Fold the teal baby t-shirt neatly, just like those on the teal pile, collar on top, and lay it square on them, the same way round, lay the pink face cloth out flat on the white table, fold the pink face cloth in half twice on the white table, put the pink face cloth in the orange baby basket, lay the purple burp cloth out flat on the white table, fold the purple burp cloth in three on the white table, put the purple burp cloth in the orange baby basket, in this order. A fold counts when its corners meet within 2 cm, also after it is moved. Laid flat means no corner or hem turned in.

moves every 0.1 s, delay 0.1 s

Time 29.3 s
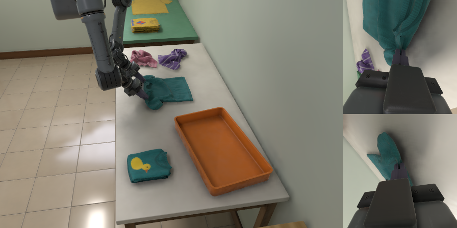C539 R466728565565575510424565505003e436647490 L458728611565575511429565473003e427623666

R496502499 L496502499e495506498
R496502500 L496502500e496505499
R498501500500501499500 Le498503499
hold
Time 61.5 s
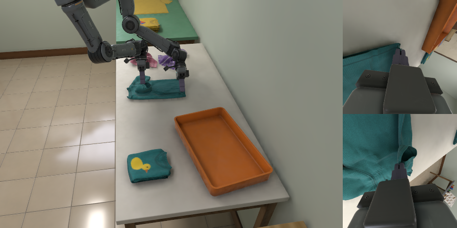C539 R459721591507581442510442419002e418647544 L517727580509567427508426433002e442650643

R500508506496500500500 L500502501495500499500
R500504503 L500502501496500500500
L500501501497500500500
hold
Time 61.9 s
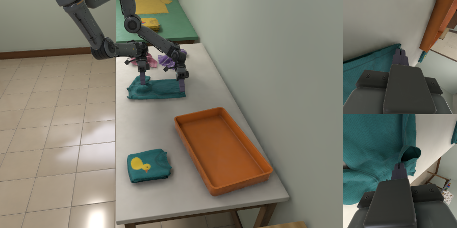C539 R459724593507578438509438422002e420646552 L517727581510562422508422438002e444650645

hold
hold
R500500500500500500526 L500501500500500500518
hold
hold
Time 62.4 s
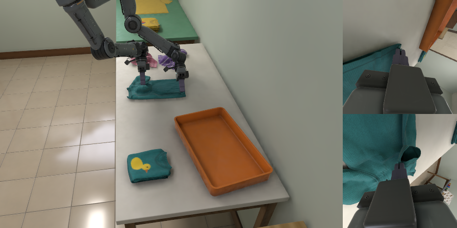C539 R459724593507578438509438422002e420646551 L517728581510562422507421439002e445650645

hold
hold
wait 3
L500500501
hold
